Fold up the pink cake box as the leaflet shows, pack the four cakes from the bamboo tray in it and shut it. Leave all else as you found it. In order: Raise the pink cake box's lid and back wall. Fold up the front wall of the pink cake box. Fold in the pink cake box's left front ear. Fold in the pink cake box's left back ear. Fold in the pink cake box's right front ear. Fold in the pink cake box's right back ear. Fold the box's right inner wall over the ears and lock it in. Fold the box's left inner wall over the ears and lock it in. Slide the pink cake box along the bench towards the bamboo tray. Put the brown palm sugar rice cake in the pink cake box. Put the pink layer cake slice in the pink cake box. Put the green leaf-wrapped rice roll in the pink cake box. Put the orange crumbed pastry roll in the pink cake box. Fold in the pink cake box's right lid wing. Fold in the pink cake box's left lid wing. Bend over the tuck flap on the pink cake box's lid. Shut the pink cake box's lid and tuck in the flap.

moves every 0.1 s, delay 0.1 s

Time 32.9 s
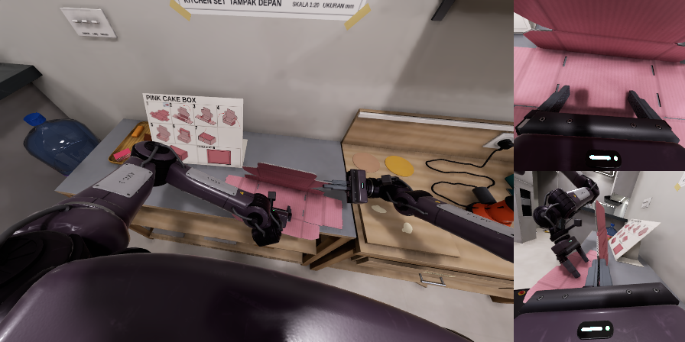C555 R560632324401506510507463592002e626573248 L520664321518569570597500475110e439586312 E513554

R491513482517489488500
R491514483517490487500
R492514485517491487500
R493514488514493488500e499479507
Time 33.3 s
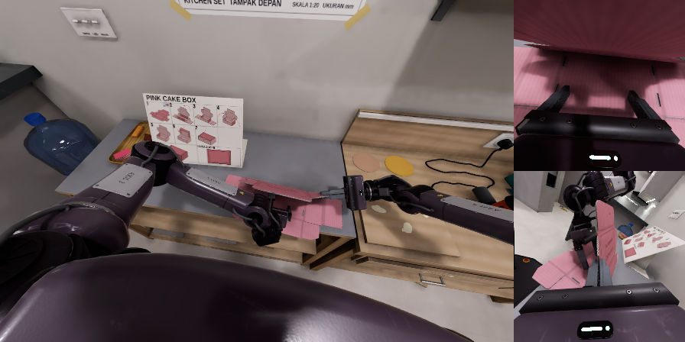C555 R557637314403524497483438576002e626559254 L520664321518569570597500475110e439586312 E513554

R495511491511495490500e499487503 Le499501499
R496508496506497494500e500494501
R498503502498499499500
R501494512487502505500
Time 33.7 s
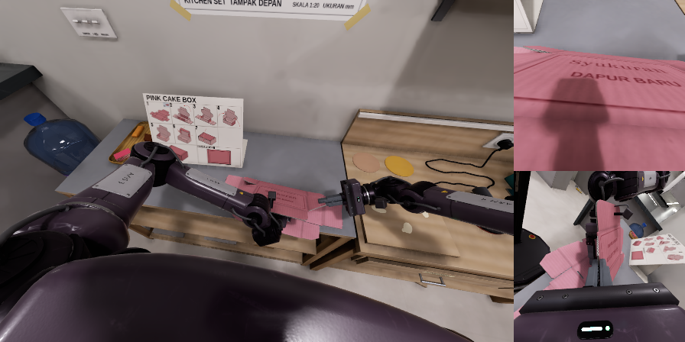C555 R556639311406534496472430566002e626556254 L520664321518569570597500475110e438587312 E513554

R504488520480505509500
R505486525477507511500
R506488527477508510500
R506490527477508509500
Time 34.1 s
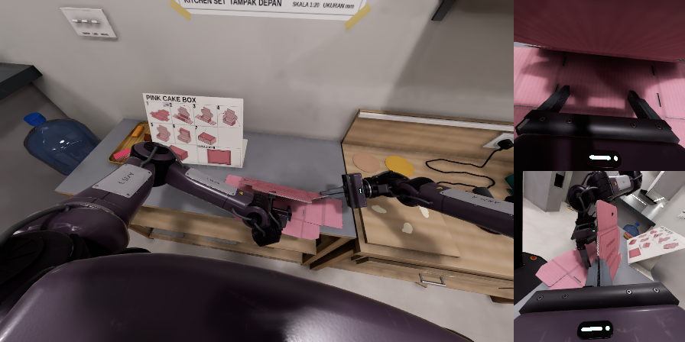C555 R559634319402518495486451586002e625567254 L520664321518569570597500475110e438586311 E513554

R506493528477509509500
R505496529476510508500
R505498529476510507500
R505501529476509506500
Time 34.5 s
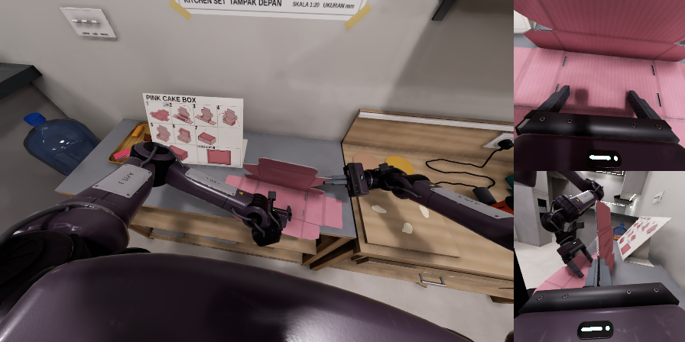C555 R562630331400503503503484599002e621578255 L520664320518569570597500475110e438586311 E513554

R505503529475509505500
R504506528475510504500
R503507524478508503540
R500505513487504501540
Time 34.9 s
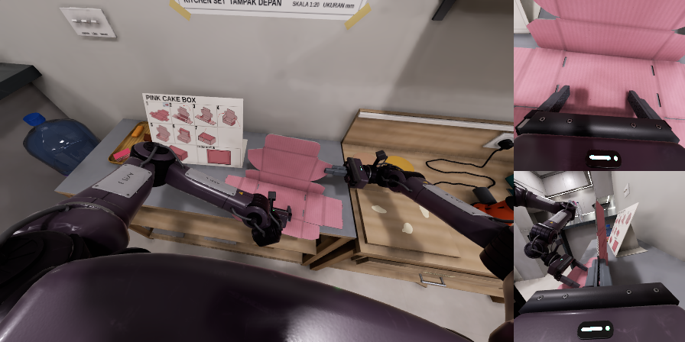C555 R565630341401497515514516598002e617583257 L520664320518569570597500475110e438586311 E513554

R497503503496502499540
R497501500499501499540
R500498500500500499536
hold
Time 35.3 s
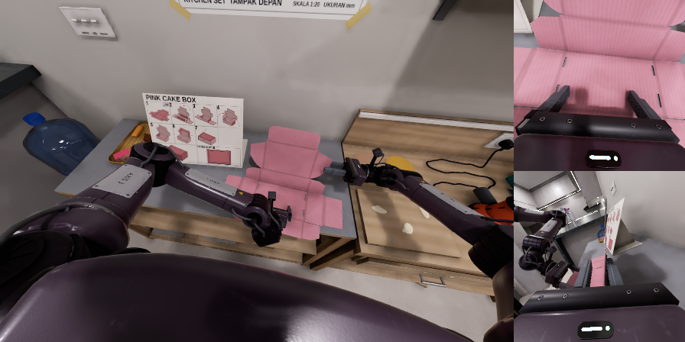C555 R566632344402497519518528594035e616585258 L520664320518569570597500475110e438587310 E513554

hold
hold
hold
hold
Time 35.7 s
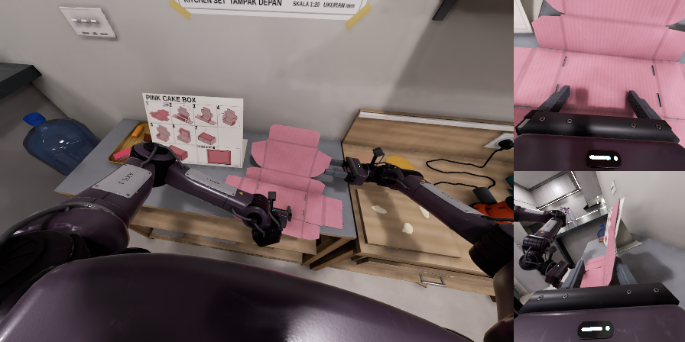C555 R566632344402498519517528594056e615584258 L520664320518569570597500475110e438587311 E513554

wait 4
R499500500
hold
hold
R520495496
R540492492
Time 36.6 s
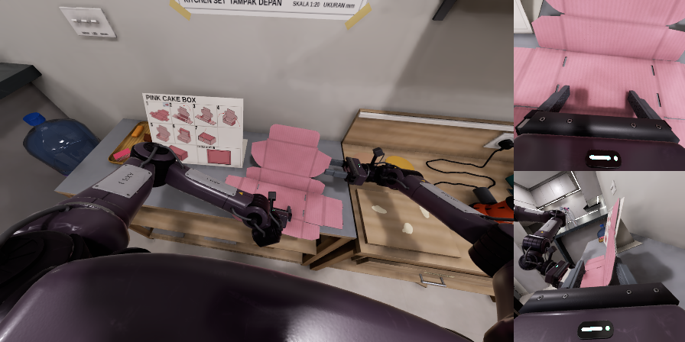C555 R569631344402498519517528594056e616583258 L520664320518569570597500475110e438587310 E513554

R541492486
R528494482500500498500 L498504497498501501460
R506500475500499489500 L497493492497503502460
R485504469500498480500e523468474 L496479488497506503460
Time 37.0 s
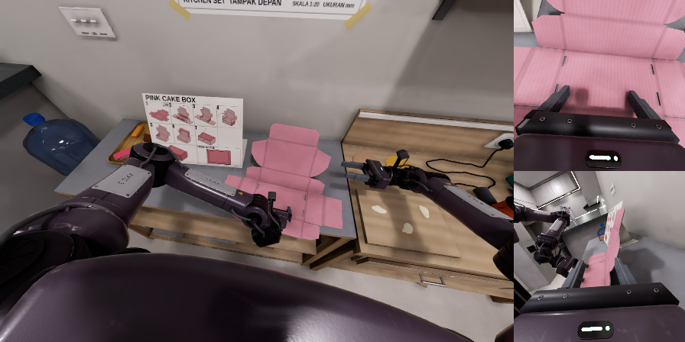C555 R581630336402505519519527594056e622577251 L519663318519571568596501473110e435588309 E513554

R473508467501498474480e520469475 L495473485496512506500
R465514472501497470500 L495482481494521510460
R460521482500497468500 L496491478492528513460e490492502
R457526494500497467500 L496495477491531514460e496486507
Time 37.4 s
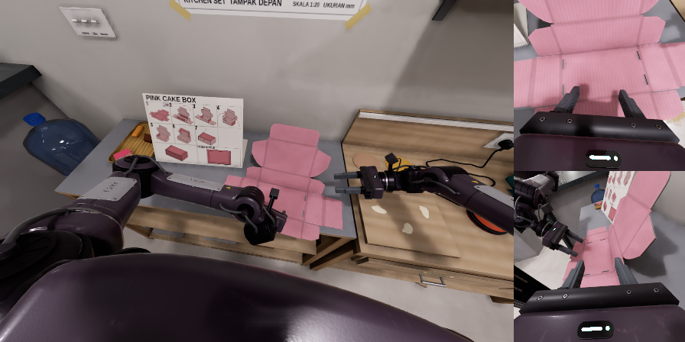C555 R570635326410540516525517595056e629567243 L519655312525578557586508450067e428592305 E513554

R455527501500497466500 L495497476491531514460e499486508
R454527504500497466500 L493497474491530515460e503488509
R455525505500498469500 L493497473490530515469e509483512
R456525507500499475500 L494498474490531515500e515470519
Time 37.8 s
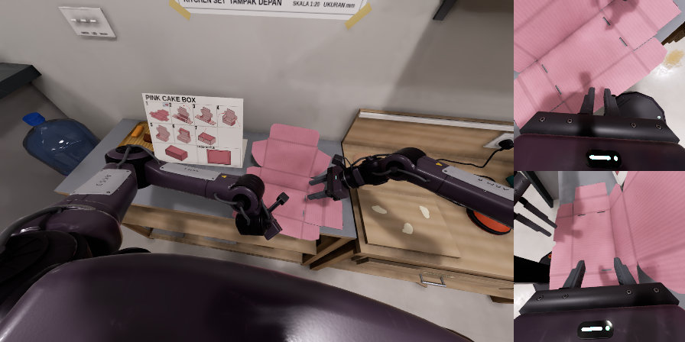C555 R550647326440579512526505597047e626563252 L516654300528591532551514415010e428586308 E513554

R457526511499500481500 L494501477491531514500e520463520
R456526514498500485500 L494506482491531515500e524462518
R464520511498500490500 L495512488490531515500e527470513
R481509505499500495500 L495517493490531515500e528483508
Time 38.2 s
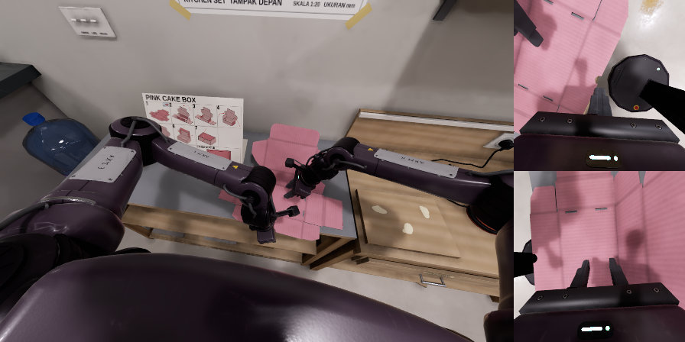C555 R531658331463592510525500597036e609565274 L514656292516598508503507400000e436572315 E513554

L497516496492524512500e526489505
L500507498496512506500
R501499498
hold
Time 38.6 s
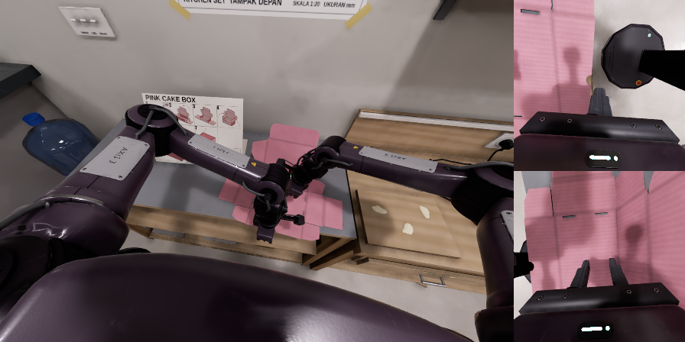C555 R528659332465593509526500597036e603566279 L513661290502600495474496404000e446566318 E513554

hold
hold
hold
R501500499 L500501499
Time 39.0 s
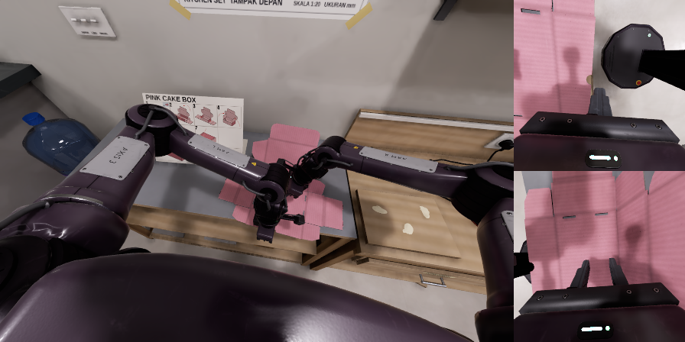C555 R528659332465593509526500597036e604566278 L513661290503600495474496403000e447566317 E513554

L500501499
hold
hold
hold
L500499499
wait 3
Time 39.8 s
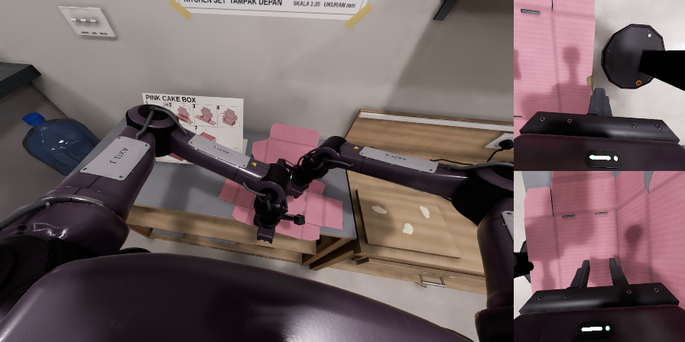C555 R529660332465593509526500597036e604566278 L513661291503600495474496403000e447566318 E513554

R499508499 L498505500
R499515498500501500500 L496511501501501500500
R499513498 L497512502
R499507499 L499509501
